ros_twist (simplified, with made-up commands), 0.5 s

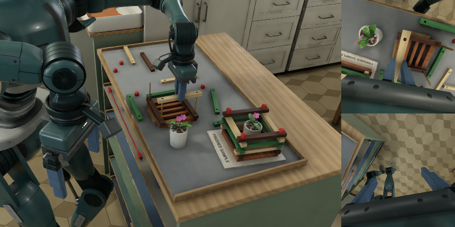R 367 -311 290, 0 0 -100, 0 -100 0, 110. L 410 209 128, 0 0 -100, -64 77 0, 15. Base. Camera 651 -709 781, -22 76 -61, 95 31 5

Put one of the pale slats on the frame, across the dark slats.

right_twist: {linear: {x: 0.000, y: 0.000, z: 0.000}, angular: {x: 0.00, y: 0.00, z: 0.00}}
right_gripper: {position: 0.110}
left_twist: {linear: {x: -0.001, y: 0.001, z: -0.017}, angular: {x: 0.00, y: 0.00, z: 0.00}}
left_gripper: {position: 0.000}
cmd_vel: {linear: {x: 0.000, y: 0.000}, angular: {z: 0.000}}
